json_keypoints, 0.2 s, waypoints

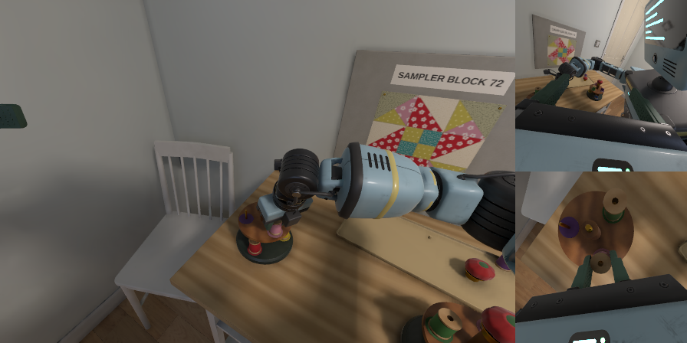R 572 -149 919, 34 7 -94, 20 -98 0, 31. L 374 163 1277, -5 -100 -7, -99 4 12, 110. Base. Camera 198 -19 1338, 81 -18 -55, -22 -98 0
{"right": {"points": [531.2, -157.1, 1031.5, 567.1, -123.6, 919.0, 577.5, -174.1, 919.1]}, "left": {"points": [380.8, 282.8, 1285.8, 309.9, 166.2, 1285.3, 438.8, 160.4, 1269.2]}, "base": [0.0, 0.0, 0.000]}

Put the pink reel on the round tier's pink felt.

{"right": {"points": [531.2, -157.1, 1027.5, 567.7, -126.5, 915.0, 576.9, -171.2, 915.1]}, "left": {"points": [380.7, 282.9, 1285.8, 309.9, 166.2, 1285.4, 438.7, 160.5, 1269.2]}, "base": [0.0, 0.2, 0.000]}
